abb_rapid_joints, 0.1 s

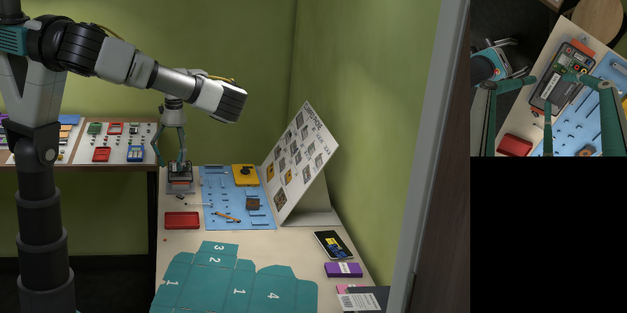R joints 61 38 -78 96 -113 86 -74, 473 -104 870, 0 0 -100, 65 -76 0, 59, tips 0 -33 200, 33 17 200, -33 17 200. Torso joints 461. Base. Camera -913 -1261 1677, 77 50 -39, 56 -82 4
MoveAbsJ [61.5,38.4,-78.5,96.3,-112.9,85.6,-73.8], vmax, fine, tool0;
g_MoveTo 59.1;
Set_thumb [0.0,-33.2,199.7];
Set_index [33.2,16.9,200.0];
Set_middle [-33.1,17.1,200.0];
Set_torso [460.8];
Set_base [0.0,0.0,0.0];

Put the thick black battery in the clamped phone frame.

MoveAbsJ [60.8,39.3,-77.4,94.4,-109.9,84.6,-76.4], vmax, fine, tool0;
g_MoveTo 44.0;
Set_thumb [0.0,-32.5,200.0];
Set_index [-10.8,10.9,187.0];
Set_middle [8.8,10.1,188.0];
